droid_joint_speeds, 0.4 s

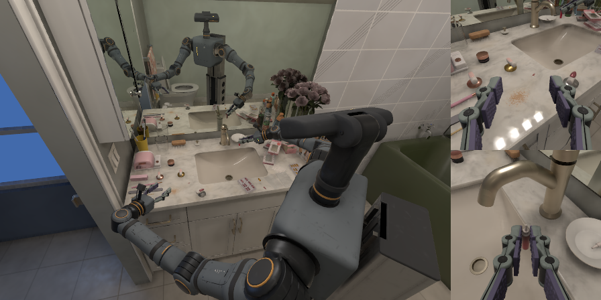R joints -5 67 65 134 -40 102, 559 -581 96, 84 26 -47, 29 -96 0, 10. L joints 41 2 54 75 -82 96, 651 13 138, 17 -95 -26, -98 -17 0, 60. Torso joints 730. Camera 94 393 865, 40 -67 -62, -84 -54 4

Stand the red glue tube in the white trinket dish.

[0.46, -0.36, -0.16, -1.41, 0.44, 1.23, 0.93, 0.00, 0.00, 0.00, 0.00, 0.00, 0.00, 0.44, 0.000]
